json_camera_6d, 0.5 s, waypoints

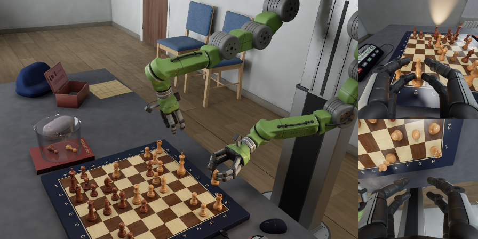R -19 26 1338, 23 79 57, -43 -44 78, 36, tips 18 -26 147, 18 26 146, -18 26 146, -18 -26 146. L 127 188 1177, -75 56 -34, -61 -40 68, 28, tips 18 19 146, 18 -24 147, -18 -12 144, -18 13 144. Camera 838, 5 -88 -47
{"right": {"position": [-0.019, 0.026, 1.338], "rotation": [-0.872, 0.426, -0.240, -0.433, -0.444, 0.784], "gripper": 0.036, "thumb": [0.018, -0.026, 0.147], "index": [0.018, 0.026, 0.146], "middle": [-0.018, 0.026, 0.146], "ring": [-0.018, -0.026, 0.146]}, "left": {"position": [0.127, 0.188, 1.177], "rotation": [-0.249, -0.722, -0.646, -0.608, -0.402, 0.684], "gripper": 0.028, "thumb": [0.018, 0.019, 0.146], "index": [0.018, -0.024, 0.147], "middle": [-0.018, -0.012, 0.144], "ring": [-0.018, 0.013, 0.144]}}

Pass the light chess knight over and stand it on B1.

{"right": {"position": [-0.019, 0.026, 1.338], "rotation": [-0.872, 0.426, -0.240, -0.433, -0.444, 0.784], "gripper": 0.036, "thumb": [0.018, -0.026, 0.146], "index": [0.018, 0.027, 0.146], "middle": [-0.018, 0.026, 0.146], "ring": [-0.018, -0.026, 0.147]}, "left": {"position": [0.096, 0.230, 1.176], "rotation": [-0.240, -0.723, -0.648, -0.615, -0.403, 0.678], "gripper": 0.027, "thumb": [0.018, 0.019, 0.146], "index": [0.018, -0.024, 0.147], "middle": [-0.018, -0.004, 0.141], "ring": [-0.018, 0.004, 0.141]}}
